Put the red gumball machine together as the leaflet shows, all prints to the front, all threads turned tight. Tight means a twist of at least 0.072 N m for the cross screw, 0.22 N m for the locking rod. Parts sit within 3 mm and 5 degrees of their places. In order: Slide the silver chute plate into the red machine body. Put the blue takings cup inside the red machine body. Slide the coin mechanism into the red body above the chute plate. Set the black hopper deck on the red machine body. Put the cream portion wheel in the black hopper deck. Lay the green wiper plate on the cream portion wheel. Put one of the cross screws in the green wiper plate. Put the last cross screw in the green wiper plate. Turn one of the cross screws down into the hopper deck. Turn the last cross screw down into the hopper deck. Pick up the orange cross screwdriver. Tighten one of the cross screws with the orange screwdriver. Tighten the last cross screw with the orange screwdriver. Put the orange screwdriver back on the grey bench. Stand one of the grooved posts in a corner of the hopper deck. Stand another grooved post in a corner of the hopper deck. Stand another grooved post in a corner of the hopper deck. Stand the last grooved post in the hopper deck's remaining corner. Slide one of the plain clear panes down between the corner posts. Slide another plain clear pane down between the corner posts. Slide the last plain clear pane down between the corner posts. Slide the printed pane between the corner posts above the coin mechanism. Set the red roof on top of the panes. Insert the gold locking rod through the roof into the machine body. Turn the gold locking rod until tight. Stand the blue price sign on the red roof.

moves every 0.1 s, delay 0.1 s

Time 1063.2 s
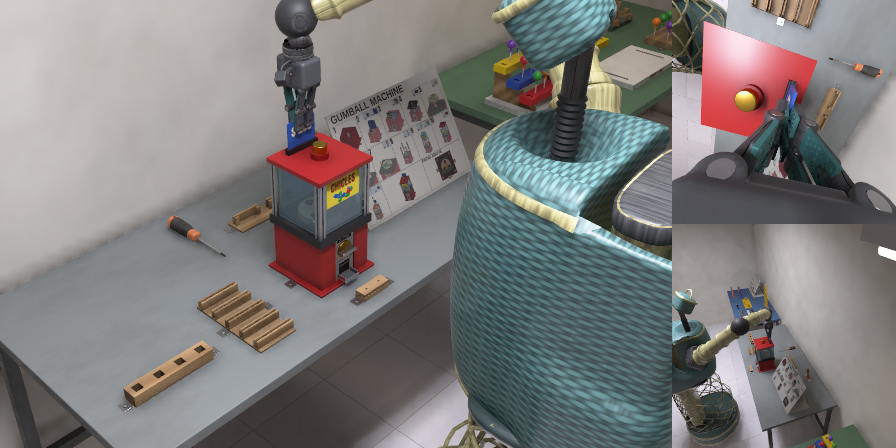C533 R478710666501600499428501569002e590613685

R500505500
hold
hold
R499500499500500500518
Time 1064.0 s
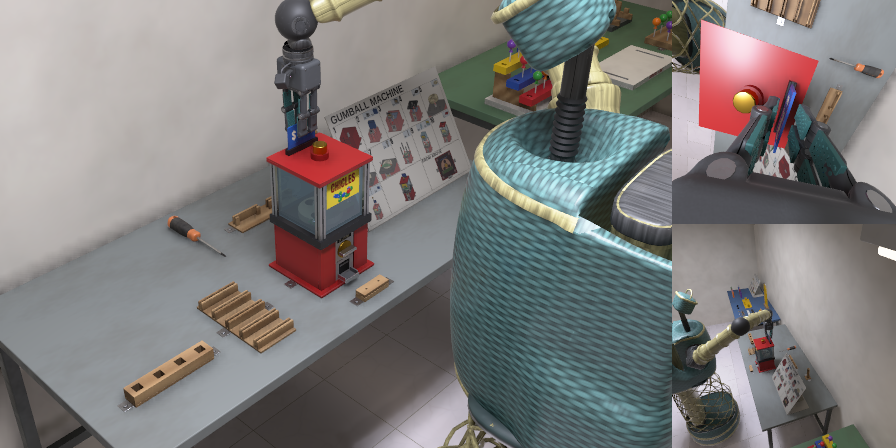C533 R478710666501600499428501569024e590613685

R504466495500500500540e511491495
R510466489500500500520e515488493
R517470484e518487492
R519474482e519488492
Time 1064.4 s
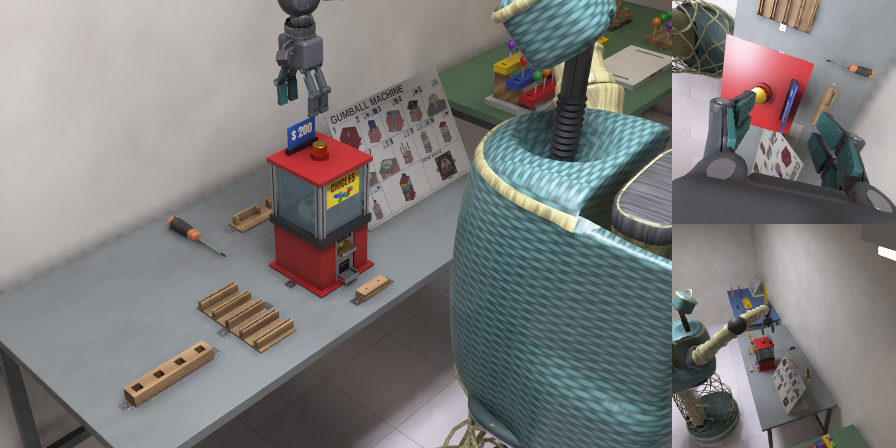C533 R480697663501600499428501569080e595609683

R517478482e517490493
R513485486e512493495
R508490491e508495496
R505496496e503498498
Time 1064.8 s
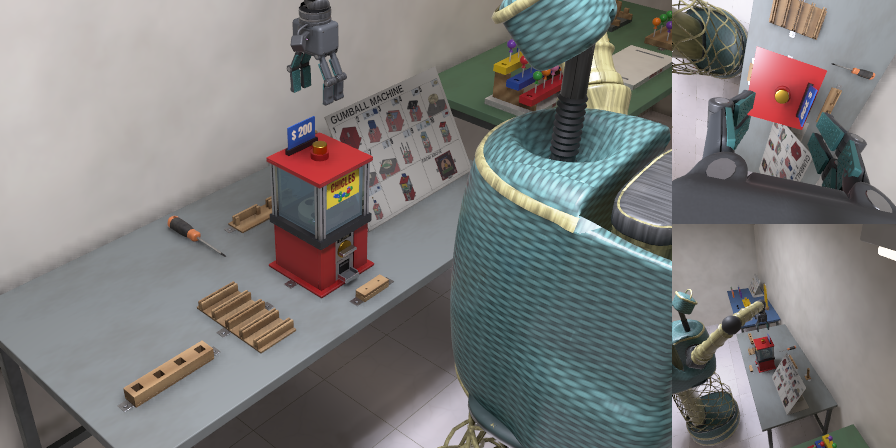C533 R487687656500600499428501569080e603604679

Re501500500
hold
hold
hold
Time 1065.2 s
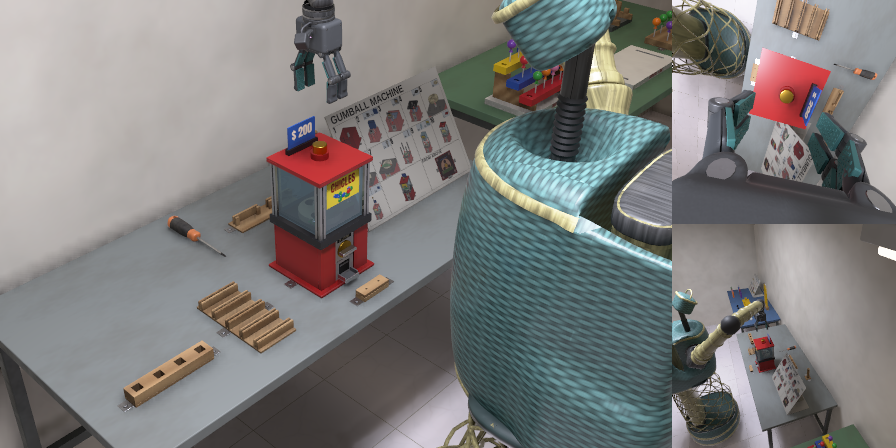C533 R489686655501600499428501569080e604604679

R499499499
hold
hold
hold
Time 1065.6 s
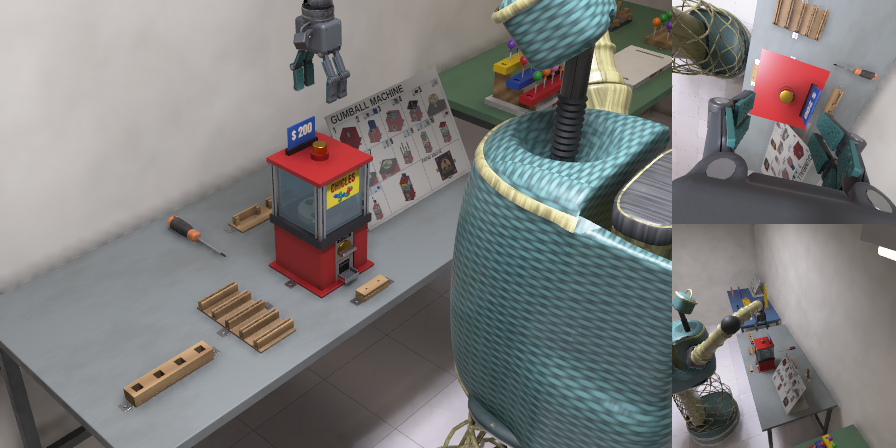C533 R489686655501600499428501569080e604604679

hold
hold
hold
hold
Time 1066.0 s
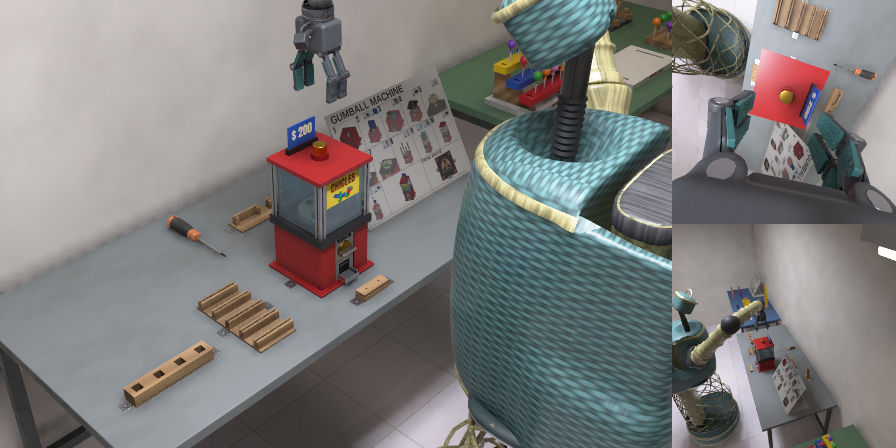C533 R489686655501600499428501569080e604604679

hold
hold
hold
hold
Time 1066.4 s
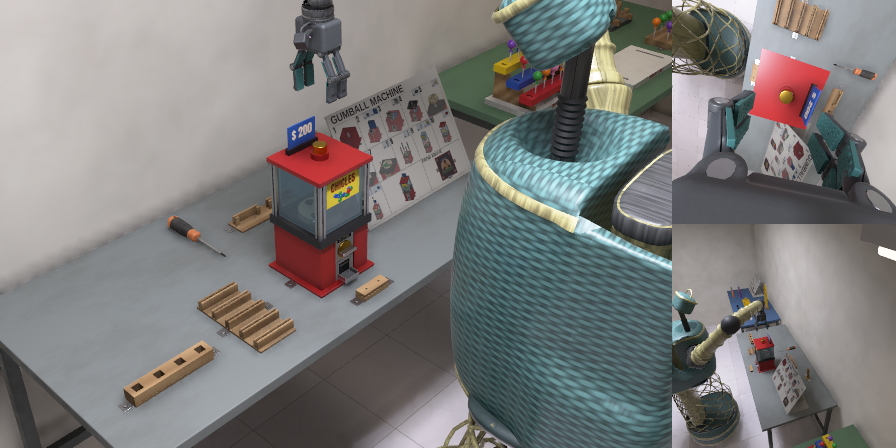C533 R489686655501600499428501569080e604604679

done
